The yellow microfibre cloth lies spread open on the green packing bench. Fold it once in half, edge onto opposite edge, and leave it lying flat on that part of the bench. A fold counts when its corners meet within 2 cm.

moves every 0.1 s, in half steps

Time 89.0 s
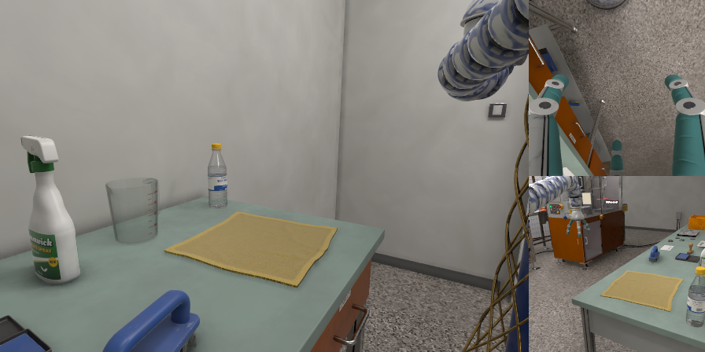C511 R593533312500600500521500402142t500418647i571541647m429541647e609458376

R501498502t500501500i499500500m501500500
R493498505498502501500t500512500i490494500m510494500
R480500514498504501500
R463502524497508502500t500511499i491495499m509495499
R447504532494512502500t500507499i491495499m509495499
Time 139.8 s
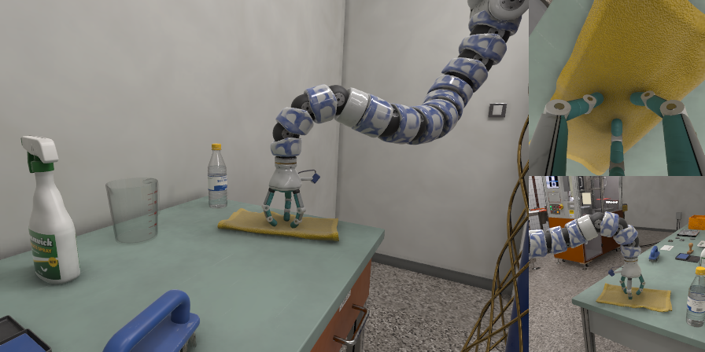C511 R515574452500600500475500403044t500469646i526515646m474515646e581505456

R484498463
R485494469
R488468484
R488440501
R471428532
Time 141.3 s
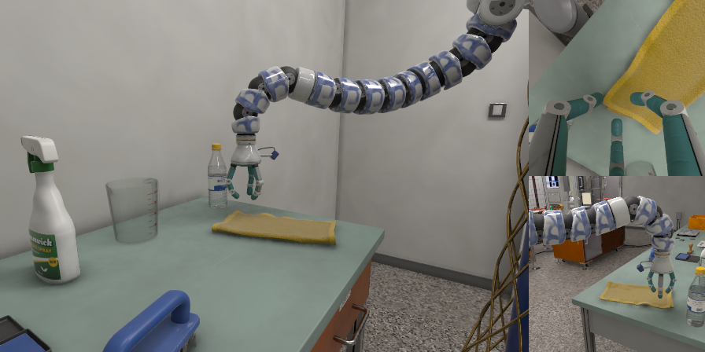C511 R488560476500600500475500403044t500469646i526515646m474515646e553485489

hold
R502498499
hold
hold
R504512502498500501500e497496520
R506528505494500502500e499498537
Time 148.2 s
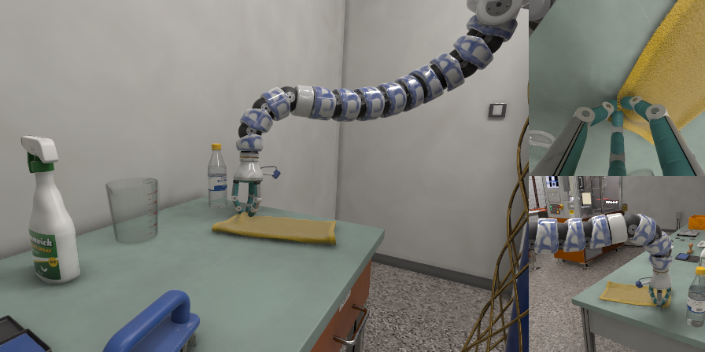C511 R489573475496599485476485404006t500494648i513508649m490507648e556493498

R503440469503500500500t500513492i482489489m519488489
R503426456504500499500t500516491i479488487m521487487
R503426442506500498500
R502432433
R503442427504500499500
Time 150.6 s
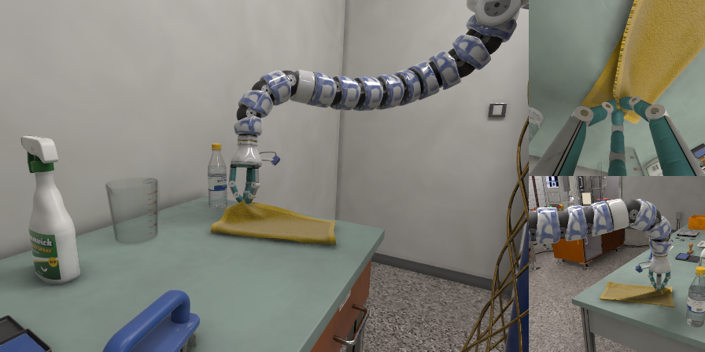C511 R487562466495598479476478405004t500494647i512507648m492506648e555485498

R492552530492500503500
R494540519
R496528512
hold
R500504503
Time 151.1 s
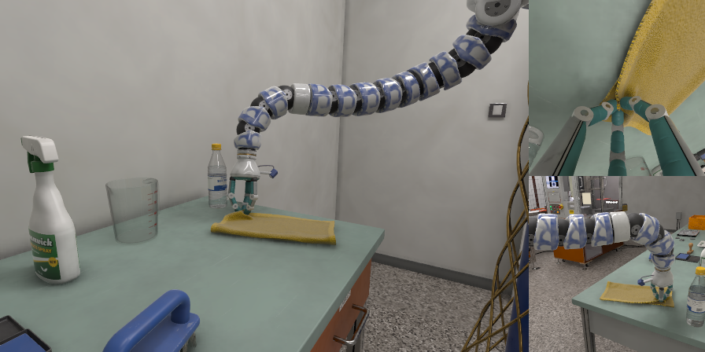C511 R486571471494597475476475406004t500494647i512507648m492506648e554490502

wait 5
R503498498
hold
hold
R503496498
hold
hold
R502498499t500515491
Rt500506495i488493492m511492492
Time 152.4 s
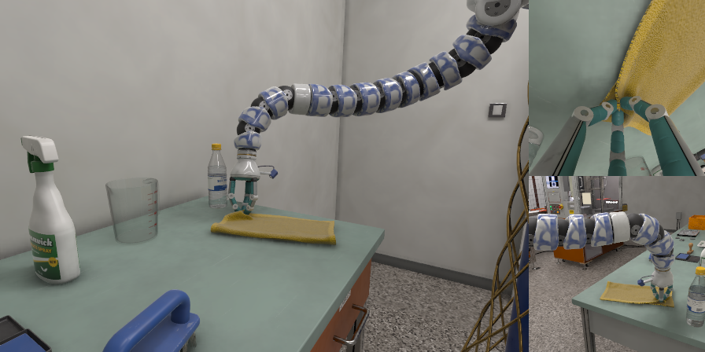C511 R486571470494597475476475406004t500494647i512507648m492506648e554490502

Rt500489499i503502497m495501497
Rt500481499i513508498m484508498
Rt500480499i515510499m481510499
Rt500483500m484509501
Rt500492501i506504501m492504501
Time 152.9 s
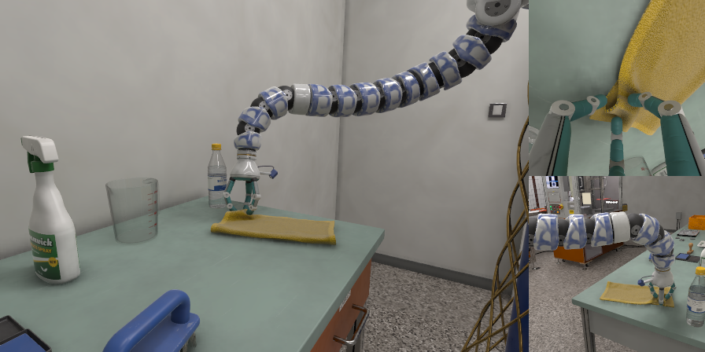C511 R486571470494597475476475406040t500473646i525514646m476514646e554490502

Rt500497501m498501501
hold
Rm501500500e498510494
Re504522485
Re506526481
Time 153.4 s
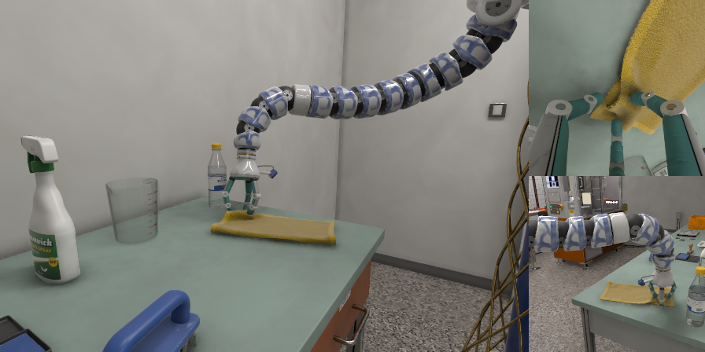C511 R485571470493597475476474406045t500470647i527516647m474515647e554491501

R505500497e503526480
Re502524482
Re502524482
Re500522483
hold
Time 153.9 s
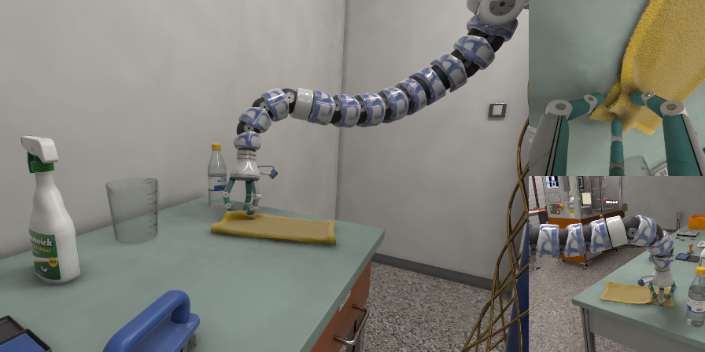C511 R486571470494597475476474406045t500470647i527516647m474515647e556497497

Re499516488
hold
R502500499e500518490
R500494500504500499500
R501494504509500499500
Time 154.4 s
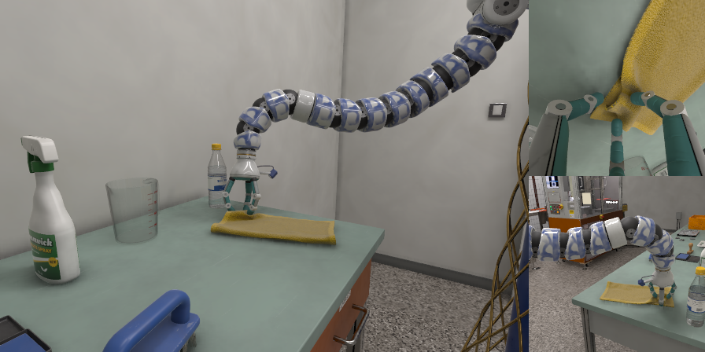C511 R485571471494597477476476406045t500470647i527516647m474515647e556501494

R499492506512500496500
R498494511512500496500
R496492515512500496500
R493490517513500498500
R491484519513500498500
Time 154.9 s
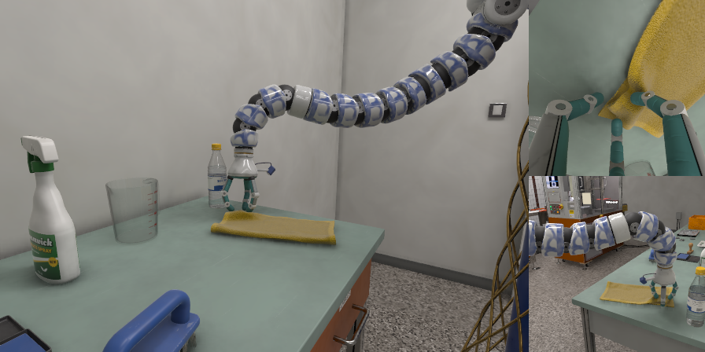C511 R484570474496599486476485404045t500470647i527516647m474515647e553497492

R491480519512500499500
R499464513509494499500e489462505
R508448504507486503500e501458504
R518438497506474505500e514458500
R524440488507466507500e527466486
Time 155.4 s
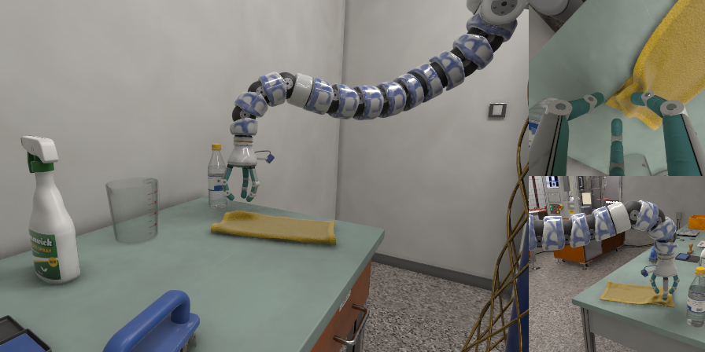C511 R485560476496600492486491401045t500470647i527516647m474515647e553490492

R528448485509460509500e532474480
R530454484509458509500e537478476
R532458483507458507500e538482474
R533460481509458506500e536488460
R535464477509458506500e536496447
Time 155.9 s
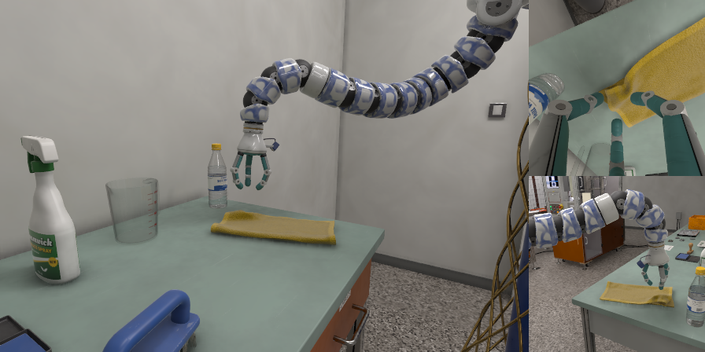C511 R491551472491600496518497402045t500470647i527516647m474515647e562485485

R537468476508456504500e539502441
R537468476508456504500e534502437
R539470475507456503500e534502437
R543470474506460501500e533502435
R543470474506462501500e528502436
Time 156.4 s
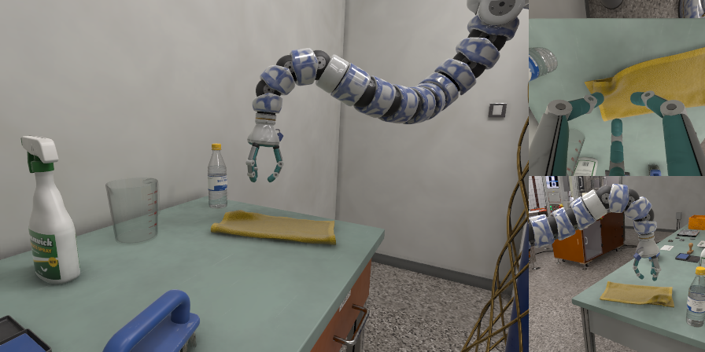C511 R499544468490599497549502413045t500470647i527516647m474515647e571485471

R539474475504470499500e524500447
R531480478504476499500e518498460
R521488485
hold
hold
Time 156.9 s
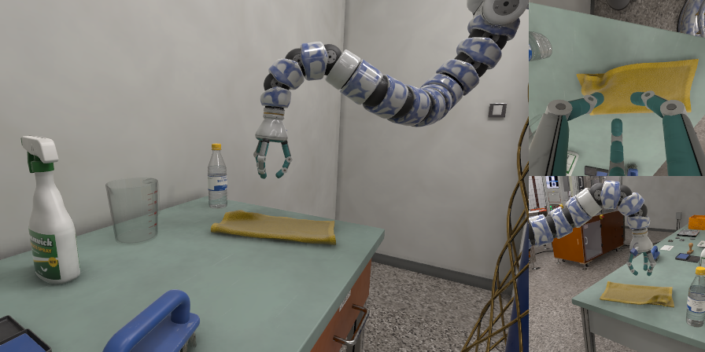C511 R504541465490599497560504420045t500470647i527516647m474515647e575485462

R503496500
hold
R502498499
R492510506
R480524517500500497500
R466538529501500494500
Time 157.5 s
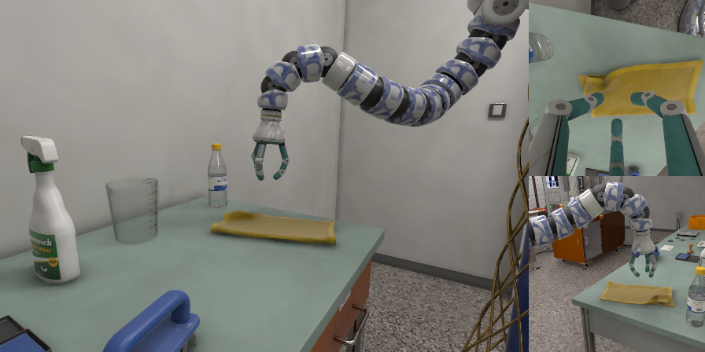C511 R502544466491600498560504420045t500470647i527516647m474515647e573486465

R458550537501498492500
R454554542501500492500
R453556545501500492500
R457558540500500493500
R461562535500500493500
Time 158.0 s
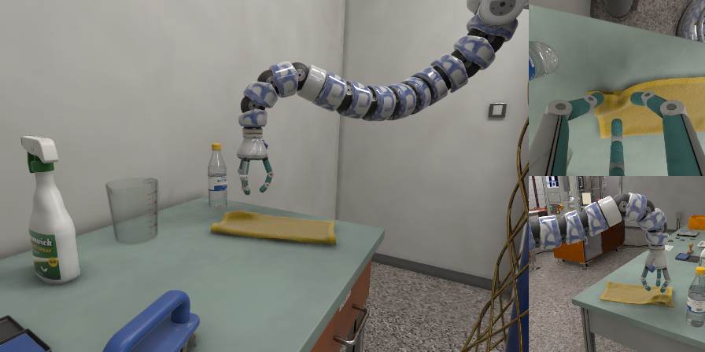C511 R491557476499600500561501421045t500470647i527516647m474515647e559488483

R472564527
R479560519e468504545
R491558509
R495548503
R500538500
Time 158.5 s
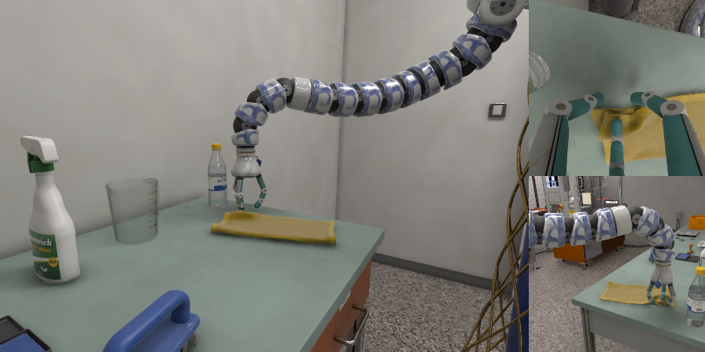C511 R488569479501600500561499421045t500470647i527516647m474515647e552489492

R500526500
R497514500
R496506501
R492500503
R491498504
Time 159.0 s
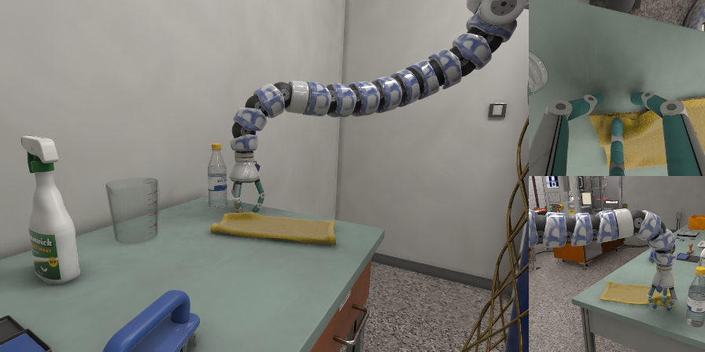C511 R486573480500600499561500421045t500470647i527516647m474515647e551490493

R491498504
R491498504
R492498503
hold
hold
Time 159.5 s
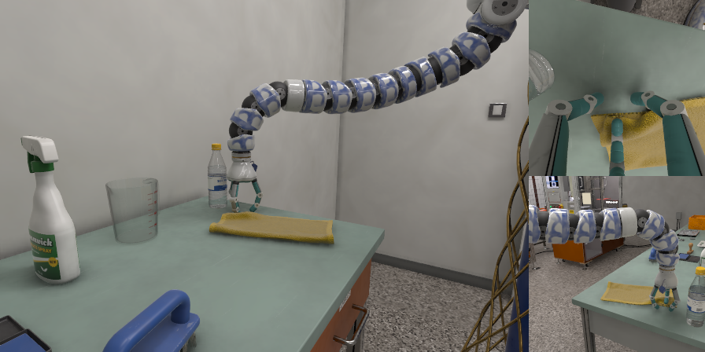C511 R484573481500600499561499421045t500470647i527516647m474515647e548488494

hold
R503486498m499499500
R503472498500502500500
R506456498500510500500
R509446499500522500500e507482500
R515446497502534499500m500501500e506474501
